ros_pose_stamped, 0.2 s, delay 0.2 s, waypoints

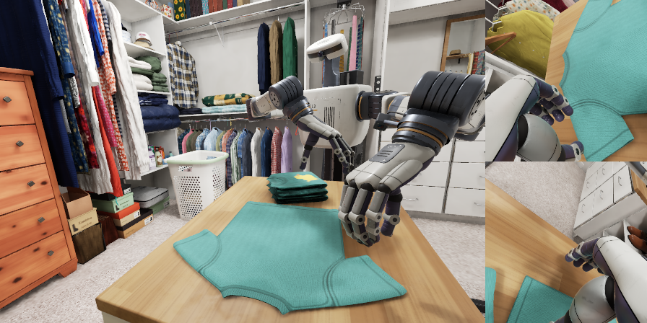R 547 227 130, 10 3 -99, -31 95 0, 93, tips 15 -8 124, 21 100 125, 4 101 125, -12 101 122, -28 101 104. L 722 398 91, 6 9 -99, -81 58 0, 35, tips 15 -22 124, 21 -72 126, 4 -72 125, -12 -73 122, -28 -75 109. Base. Camera 1076 495 282, -65 -72 -22, -73 68 -5
right_pose: {position: {x: 0.5474, y: 0.2267, z: 0.1302}, orientation: {x: -0.158, y: 0.986, z: 0.006, w: 0.053}}
right_gripper: {position: 0.0934}
right_thumb: {thumb_x: 0.0152, thumb_y: -0.0076, thumb_z: 0.1242}
right_index: {index_x: 0.0210, index_y: 0.1004, index_z: 0.1255}
right_middle: {middle_x: 0.0040, middle_y: 0.1013, middle_z: 0.1253}
right_ring: {ring_x: -0.0125, ring_y: 0.1013, ring_z: 0.1217}
right_little: {little_x: -0.0281, little_y: 0.1012, little_z: 0.1040}
left_pose: {position: {x: 0.7225, y: 0.3979, z: 0.0906}, orientation: {x: -0.456, y: 0.889, z: 0.025, w: 0.047}}
left_gripper: {position: 0.0351}
left_thumb: {thumb_x: 0.0151, thumb_y: -0.0219, thumb_z: 0.1245}
left_index: {index_x: 0.0210, index_y: -0.0719, index_z: 0.1256}
left_middle: {middle_x: 0.0041, middle_y: -0.0720, middle_z: 0.1254}
left_ring: {ring_x: -0.0124, ring_y: -0.0731, ring_z: 0.1217}
left_little: {little_x: -0.0275, little_y: -0.0746, little_z: 0.1090}
base: {forward: 0.0000, left: 0.0000, turn_left: 0.000}

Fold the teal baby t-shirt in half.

right_pose: {position: {x: 0.5462, y: 0.2336, z: 0.1163}, orientation: {x: -0.158, y: 0.986, z: 0.014, w: 0.056}}
right_gripper: {position: 0.0564}
right_thumb: {thumb_x: 0.0152, thumb_y: 0.0123, thumb_z: 0.1244}
right_index: {index_x: 0.0210, index_y: 0.0808, index_z: 0.1255}
right_middle: {middle_x: 0.0040, middle_y: 0.0815, middle_z: 0.1253}
right_ring: {ring_x: -0.0124, ring_y: 0.0816, ring_z: 0.1217}
right_little: {little_x: -0.0279, little_y: 0.0862, little_z: 0.1089}
left_pose: {position: {x: 0.7226, y: 0.3980, z: 0.0811}, orientation: {x: -0.458, y: 0.888, z: 0.024, w: 0.045}}
left_gripper: {position: 0.0355}
left_thumb: {thumb_x: 0.0152, thumb_y: -0.0215, thumb_z: 0.1245}
left_index: {index_x: 0.0209, index_y: -0.0720, index_z: 0.1257}
left_middle: {middle_x: 0.0041, middle_y: -0.0721, middle_z: 0.1254}
left_ring: {ring_x: -0.0125, ring_y: -0.0731, ring_z: 0.1217}
left_little: {little_x: -0.0274, little_y: -0.0745, little_z: 0.1090}
